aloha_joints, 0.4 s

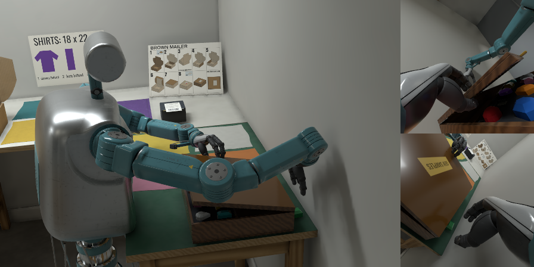R joints 83 45 -52 55 98 -87 -73, 608 -356 142, 11 -3 -99, 25 97 0, 50, tips 15 15 125, 21 79 126, 4 79 125. L joints 52 35 -65 104 -40 17 106, 456 -56 127, 7 -83 -55, -30 51 -81, 32, tips 15 -23 124, 21 -70 125, 4 -70 125. Torso joints 269. Base. Camera -109 -1435 899, 32 86 -41, 93 -37 -5
[0.911, 0.609, -1.127, 1.823, -0.701, 0.295, 1.856, 0.33, 0.015, -0.023, 0.124, 0.021, -0.070, 0.125, 0.004, -0.070, 0.125, 1.449, 0.793, -0.907, 0.952, 1.716, -1.511, -1.266, 0.52, 0.015, 0.015, 0.125, 0.021, 0.079, 0.126, 0.004, 0.079, 0.125, 0.269, 0.000, 0.000, 0.000]

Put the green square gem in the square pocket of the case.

[0.920, 0.612, -1.136, 1.825, -0.706, 0.291, 1.859, 0.32, 0.017, -0.025, 0.124, 0.021, -0.069, 0.125, 0.004, -0.070, 0.125, 1.432, 0.728, -0.950, 0.922, 1.711, -1.444, -1.258, 0.52, 0.015, 0.015, 0.125, 0.021, 0.079, 0.126, 0.004, 0.079, 0.125, 0.269, 0.000, 0.000, 0.000]
